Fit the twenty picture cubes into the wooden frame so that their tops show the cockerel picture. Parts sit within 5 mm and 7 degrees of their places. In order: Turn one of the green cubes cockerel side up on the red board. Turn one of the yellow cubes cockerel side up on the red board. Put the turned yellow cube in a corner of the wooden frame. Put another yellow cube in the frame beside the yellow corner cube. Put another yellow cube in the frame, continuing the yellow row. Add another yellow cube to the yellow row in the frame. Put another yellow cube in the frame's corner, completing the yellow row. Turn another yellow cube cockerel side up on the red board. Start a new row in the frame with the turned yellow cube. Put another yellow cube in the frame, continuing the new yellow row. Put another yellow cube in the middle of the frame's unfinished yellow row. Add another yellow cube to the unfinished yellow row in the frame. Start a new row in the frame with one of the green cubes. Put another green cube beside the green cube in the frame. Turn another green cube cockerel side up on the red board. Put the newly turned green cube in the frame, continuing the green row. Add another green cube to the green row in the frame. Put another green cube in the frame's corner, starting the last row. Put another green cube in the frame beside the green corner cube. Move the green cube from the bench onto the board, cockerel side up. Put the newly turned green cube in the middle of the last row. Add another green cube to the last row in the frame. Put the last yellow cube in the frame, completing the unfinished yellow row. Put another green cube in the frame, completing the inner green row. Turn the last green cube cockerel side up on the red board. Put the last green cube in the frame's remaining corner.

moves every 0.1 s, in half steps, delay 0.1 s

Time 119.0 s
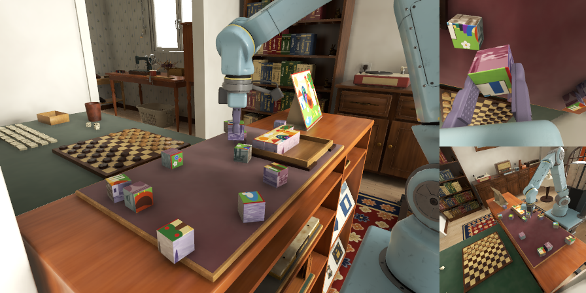C520 R507547414499600500497500400039e575461385

R609508541500556500500
R607510540500554500500
R592512534500546498500
R571514525500534498500
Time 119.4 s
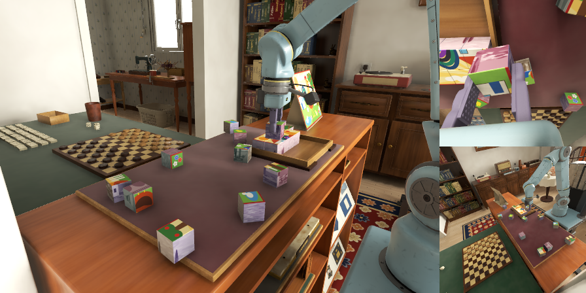C520 R534550423499600500451500413039e585457376

R542516516500520500500
R521514507500510500500
R508508503
hold
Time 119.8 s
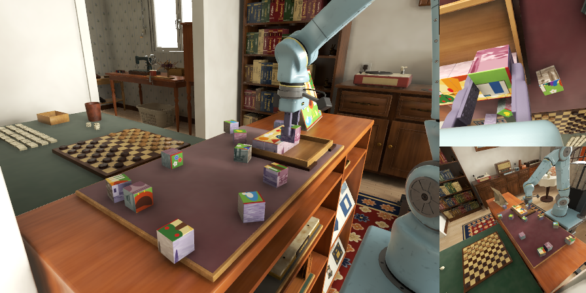C520 R542553426500600500439500420039e587457375

hold
hold
R498504500
R496510499500502500500
R496522499
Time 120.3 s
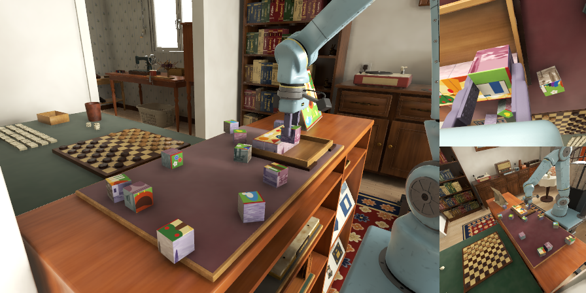C520 R542554426500600500439500421039e587457375

R498534500
R498542502
R498540502
R496532501
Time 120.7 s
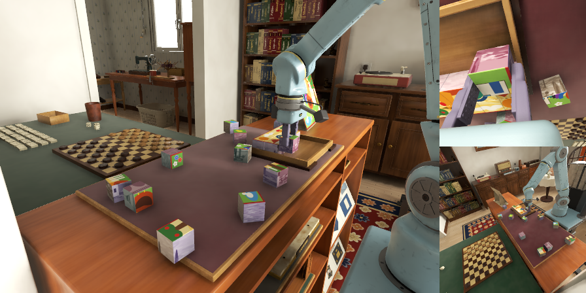C520 R542562427500600500439500421039e586458380

R494524499e499508522
R496514499
R498504500500500500510
R498502500500498500507
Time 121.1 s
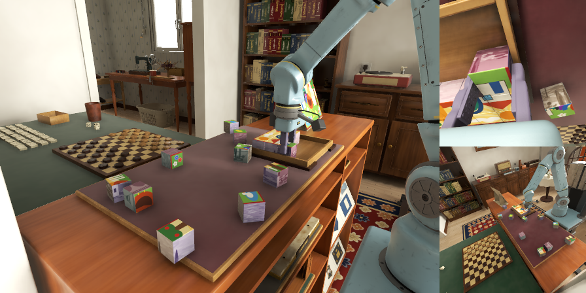C520 R541566427500600500439500421039e585460385

hold
R500500500500500500500
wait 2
R500498498
R498496498
